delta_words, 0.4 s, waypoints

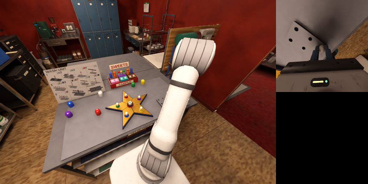R 273 607 499, 0 100 0, 93 0 -37, 20. Base. Camera 1529, 0 68 74, 100 0 0

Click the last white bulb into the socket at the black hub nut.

R left 2 up 17 close 11 B500500500
